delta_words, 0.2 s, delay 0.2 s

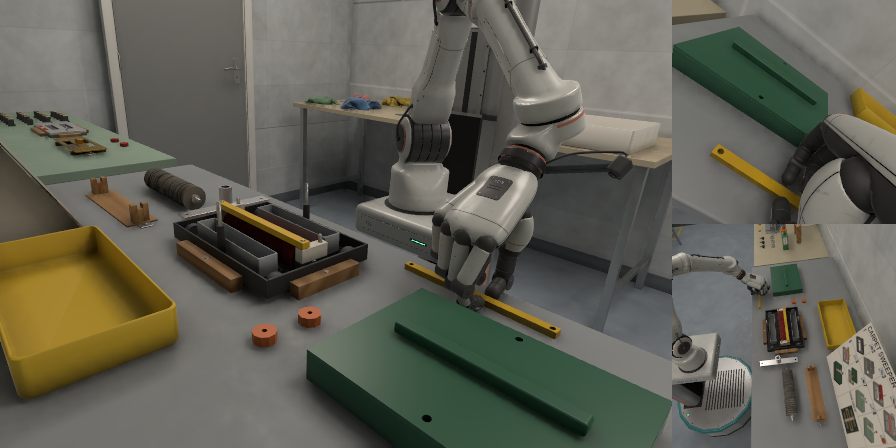R 217 327 561, 0 100 0, -77 0 -64, 6, tips 24 46 155, 25 87 156, 9 62 105, -14 57 94, -31 56 84. Camera 1145, 1 35 93, 100 -4 0

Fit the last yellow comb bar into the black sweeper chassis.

R down 1 tipaway 0 close 6t500504500i500495500m500501500r500500500l501500500
